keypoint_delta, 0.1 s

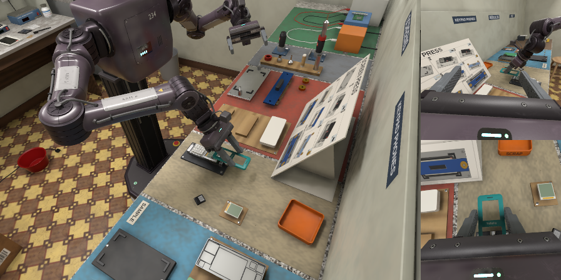R 39 638 524, 56 77 -31, -48 0 -88, 50. L 108 444 872, 6 7 -100, -98 18 -5, 110. Base. Camera 712, -5 73 68, 100 6 0

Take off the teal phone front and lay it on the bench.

R533515481496500492506500509 L500500500500500500500500500 B500500500
